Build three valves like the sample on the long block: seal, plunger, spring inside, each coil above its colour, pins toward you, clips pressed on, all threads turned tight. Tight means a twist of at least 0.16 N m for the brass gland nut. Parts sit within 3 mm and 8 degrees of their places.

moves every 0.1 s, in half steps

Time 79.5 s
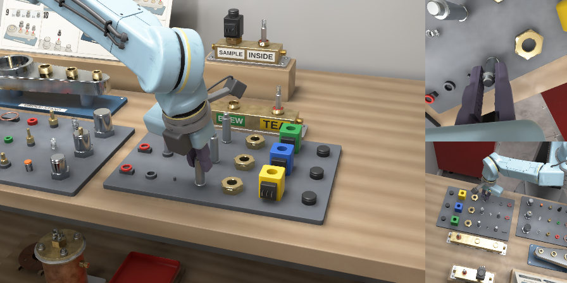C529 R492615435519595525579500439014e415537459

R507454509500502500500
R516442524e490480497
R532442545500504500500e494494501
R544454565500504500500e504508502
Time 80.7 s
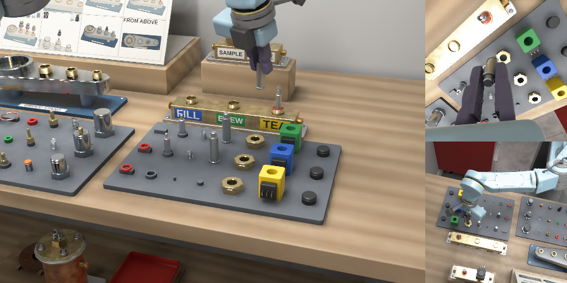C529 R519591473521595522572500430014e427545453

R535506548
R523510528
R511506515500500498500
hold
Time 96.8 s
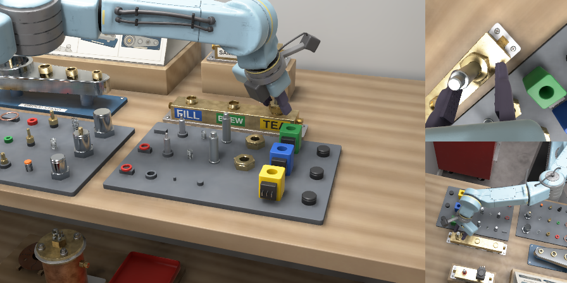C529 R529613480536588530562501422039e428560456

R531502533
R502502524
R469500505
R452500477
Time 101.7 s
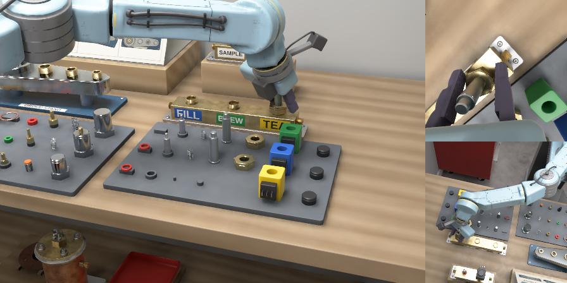C529 R531614482536588529562501421038e433562452

R469500505e463496530
R454500477
R465500468
R494500475
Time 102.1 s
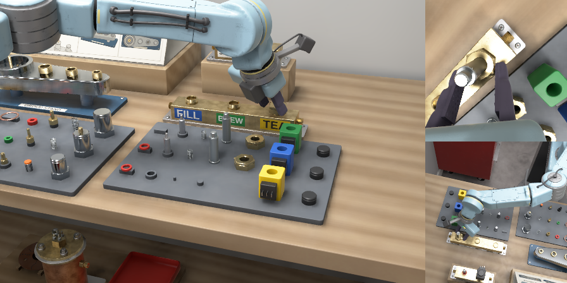C529 R526614479537588529561500421038e426559458

R529500495
R546502523
R533502533
R503502526
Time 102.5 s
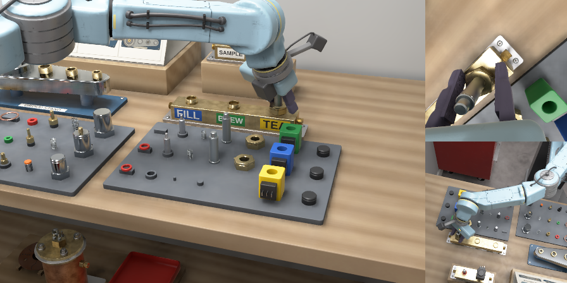C529 R531614481536588530562501422038e433563452

R473498507
R454498479
R463500470e459480530
R491500473
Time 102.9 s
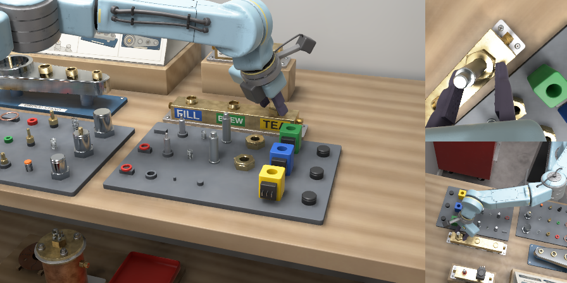C529 R525614479537588529562501421038e426559458

R525500492
R546500519
R535500534
R507502529
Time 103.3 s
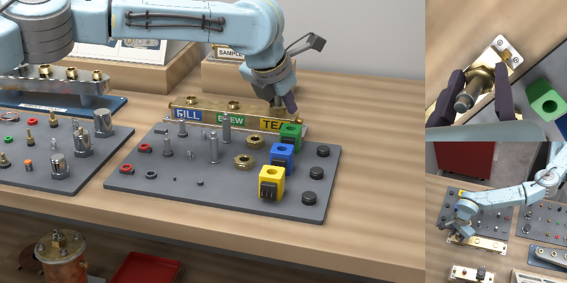C529 R531614481536588530562501422038e433563452

R477500510
R454500481
R459500468
R487500471e489494509
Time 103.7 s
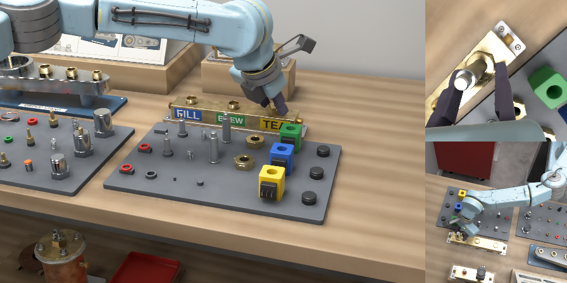C529 R525615479537588530562501421038e426559457

R523500490
R546500519
R537502528
R512502517
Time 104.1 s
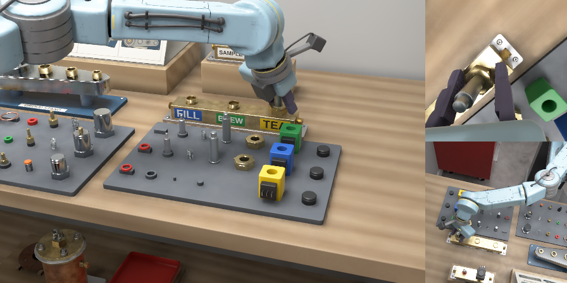C529 R531615481536588530562501422039e433563452

R495500508
R494500503
hold
hold
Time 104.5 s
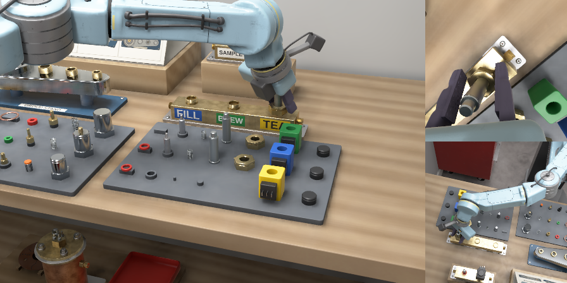C529 R530615482537588530562501421038e432563453

hold
R491500491500494500503
R483500484500488500500
R485498490500488500500
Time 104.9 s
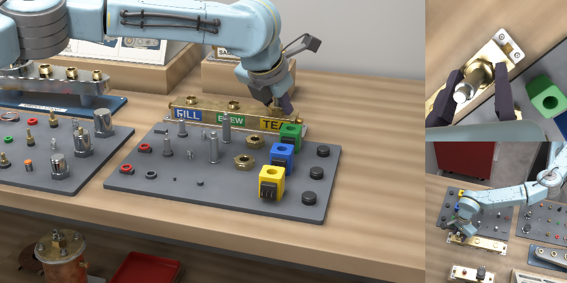C529 R529615480535588531565501424041e430561454

R492500499500490500500
R498502504
R498500502500498500482
hold
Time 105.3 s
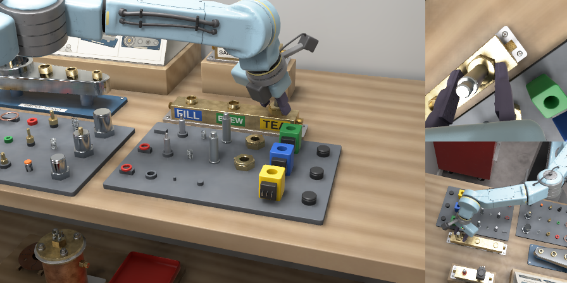C529 R527615481534588533569501427040e430560454

hold
hold
hold
hold
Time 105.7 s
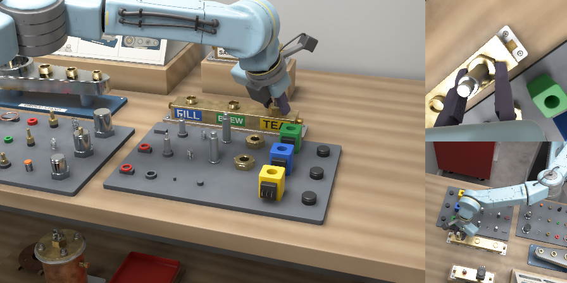C529 R527615481534588533569501427030e430560455

hold
R500500500500504500500
R500500500500506500500
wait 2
R500500500500504500510
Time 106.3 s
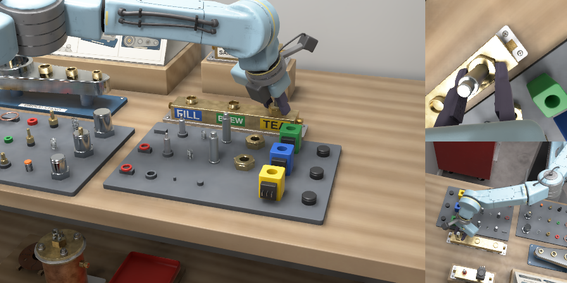C529 R527615481534588533568501427030e429560455

hold
hold
hold
R500498498
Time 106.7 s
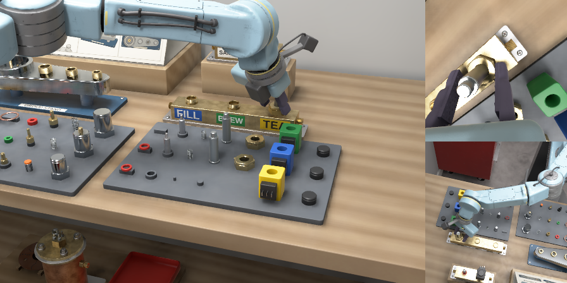C529 R527615481535588532567501426041e429560455

R493492491
R484482480500500502486
R457472470498500502500
R431468463496498504500e438448534
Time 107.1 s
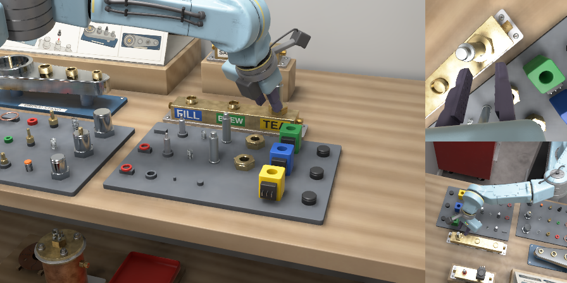C529 R521610476534589531567501426027e425555458

R409468467493494507500e428444535
R403472468491494509500e427446531
R398474472489492511500e427442523
R398476474487490513500
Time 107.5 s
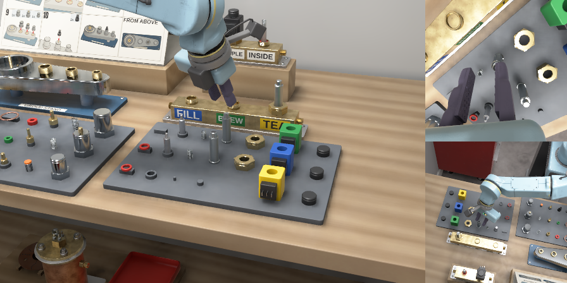C529 R500604469526593527571501430027e409542464

R400478472486490515500
R398478472485492513500
R406494474487492511500
R414516477487492511500
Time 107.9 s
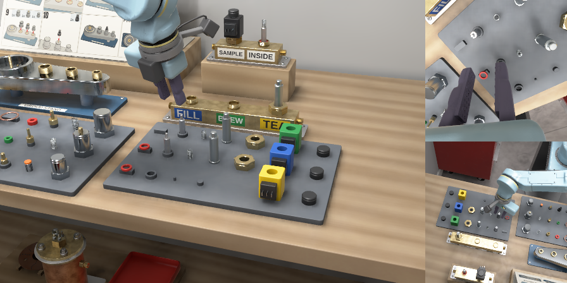C529 R481601464518596521575500434027e394531466

R432548481489492511500e464512516
R451572487489494509500
R469568491
R482544494496498504500
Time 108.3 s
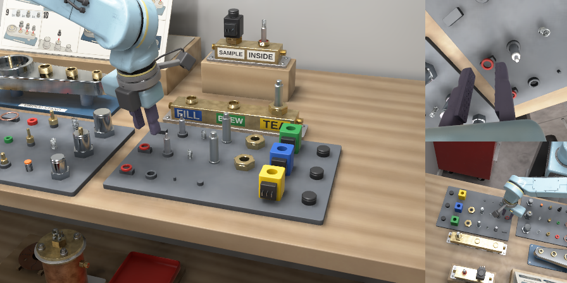C529 R469613461511598514578500437027e389536470

R492520497
hold
hold
hold
R498510500
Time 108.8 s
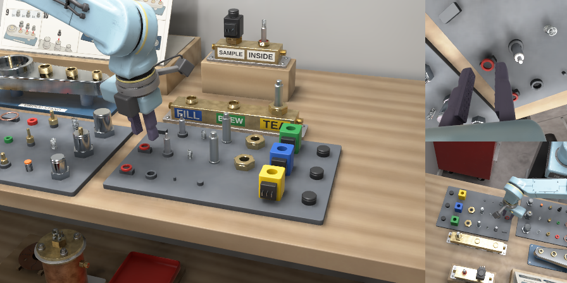C529 R468616461510599514578501438027e389537470

R498520500
R498522502
R498518502
R496512502
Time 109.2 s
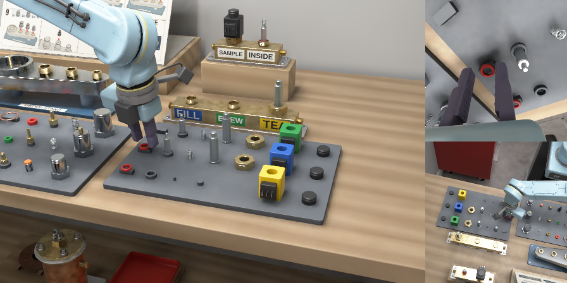C529 R468620461510599514578501438027e389540471

R496506502
R498502502
hold
R500500502500500500489
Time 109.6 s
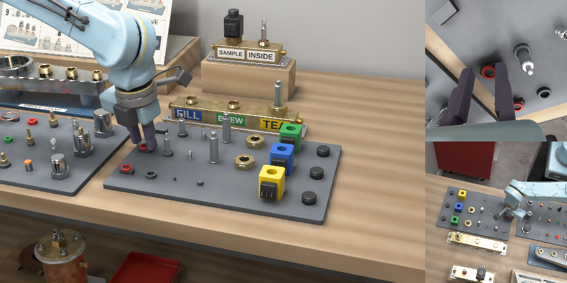C529 R467621462510599514578501438027e389540472

hold
R500500500
hold
hold
hold
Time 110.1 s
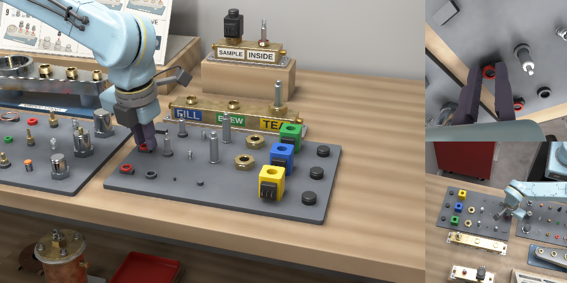C529 R467621462510599514578501438017e388540472

R500488500
R502476502
R517466512500498500500
R536462526500496500500
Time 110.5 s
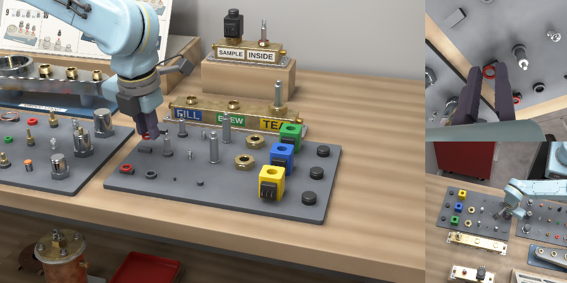C529 R470615464510599514579501438017e389538471

R558464538500496500500
R570470547500494500500
R577476552500492500500
R577476554502492500500
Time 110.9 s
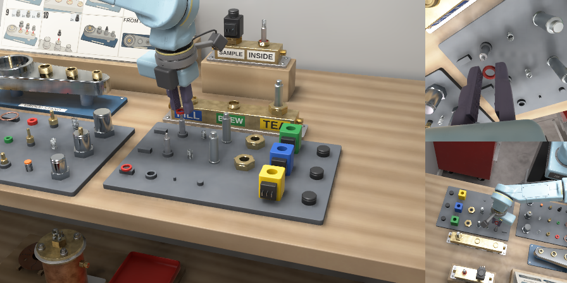C529 R483609472509599514581501442017e400539467

R577478554502492500500e572532479
R577482554500492498500
R569500549500494498500
R560516540
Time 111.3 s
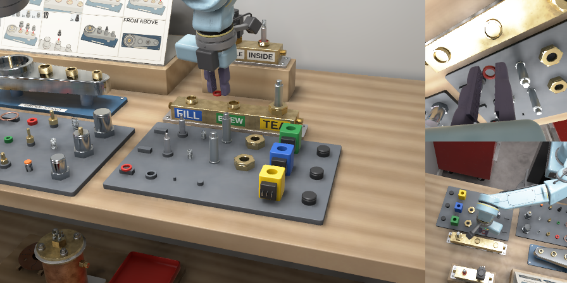C529 R500606483509599514584500446017e415547462

R539524528502496500500
R522522516
R507512507
R502506502
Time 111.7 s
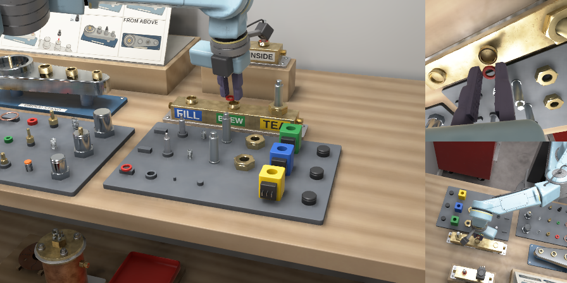C529 R506610487508599515585501447017e423553458

hold
hold
R503506506
R505510513
R507512513
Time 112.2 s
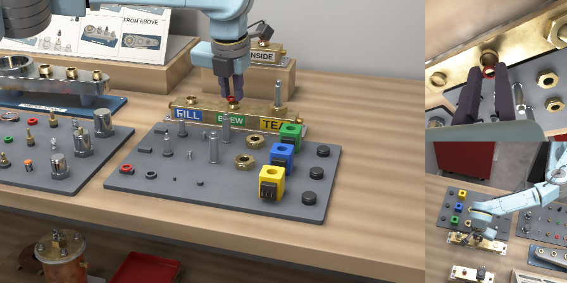C529 R506612489508598515585501447017e424554458

R505508511
R503508506
R502506504
R502504500
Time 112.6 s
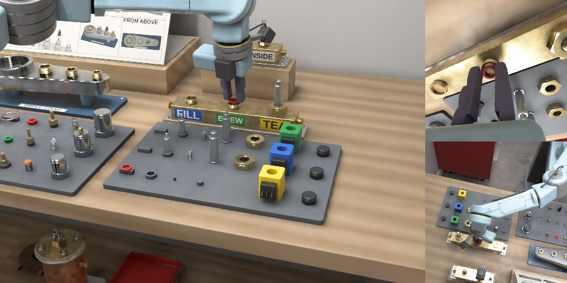C529 R507613490508598515585501447017e425556457

R502502500
R500504500
R500504500
hold
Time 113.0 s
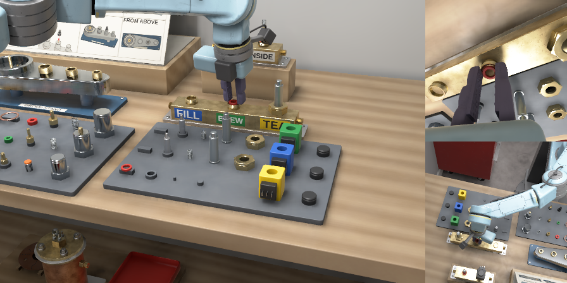C529 R507614490508598515585501447017e426557457

hold
R500500500500500500505
hold
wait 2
R500498500
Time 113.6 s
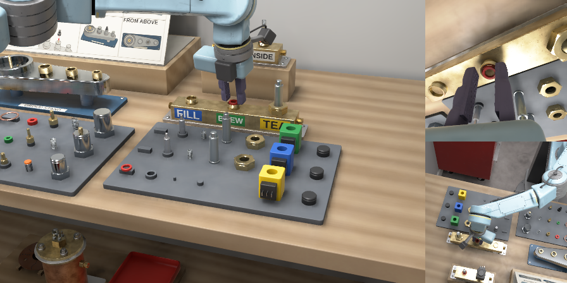C529 R507614490508598515585501447022e426557457

R500494500
R500492500
R500494504
R497498506500500500487
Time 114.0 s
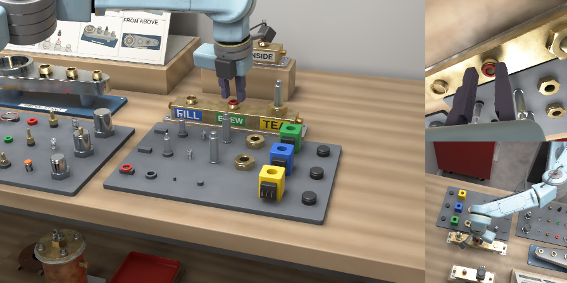C529 R507613491508598515585501447022e426556457

R495500506
R498504504
R500508502
R500510500
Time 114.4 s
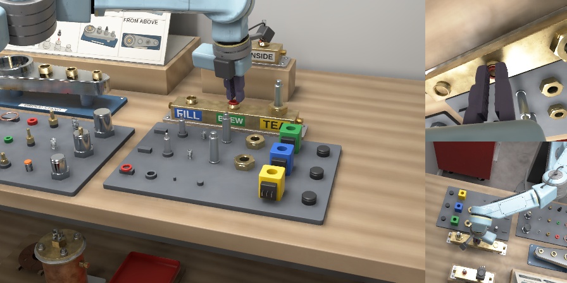C529 R507613491508598515585501447008e425556457

R500508502
R502506504
R503504506
R502500502500500500513
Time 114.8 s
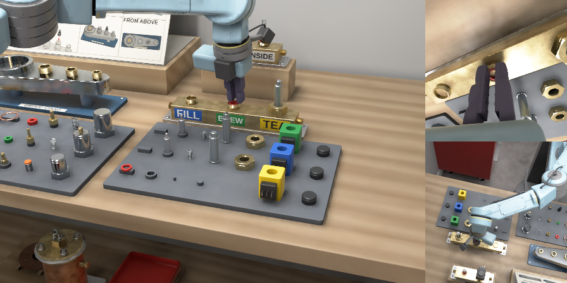C529 R507614492508598515585501447008e426557457

R493496491
R478490476
R464486458500502500500
R453486443e439456530
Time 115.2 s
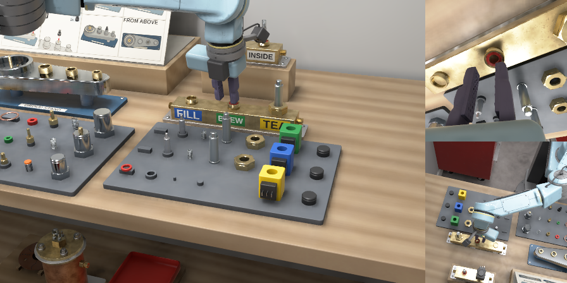C529 R504613489509598515585501447021e420552461

R445486432498502500500
R439484430498504500500
R437484427
R439488426500504500500
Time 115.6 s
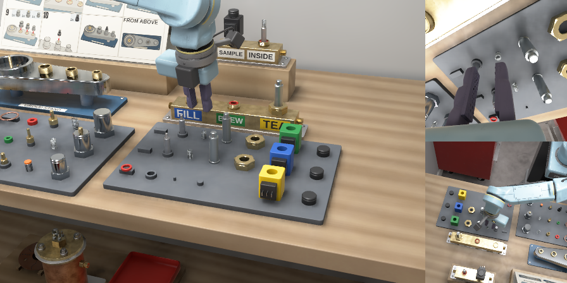C529 R490609472509598515584500445021e406540465

R443496430
R448502438e463472504
R462508456498502502500
R479510474
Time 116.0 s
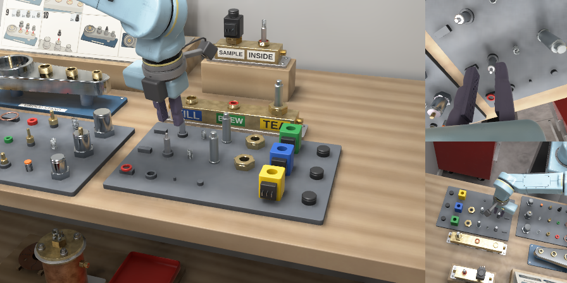C529 R479609460509598515583500444021e398533466

R491508489
R496502496500500500500
hold
hold
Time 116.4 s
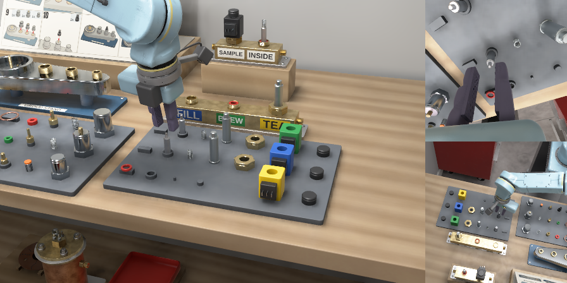C529 R477610458509598515583501444021e397533466

R502512500
R500524500
R500528502
R498526502
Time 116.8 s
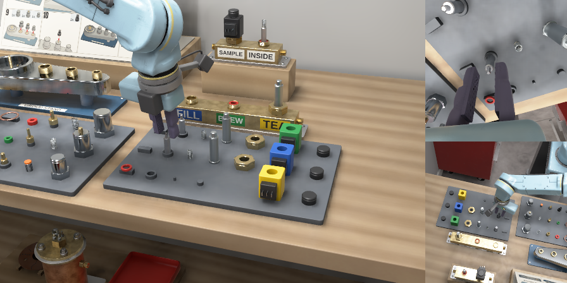C529 R478614458509599514583500444021e398536467

R498522502
R498516502
R498508502
R498504502
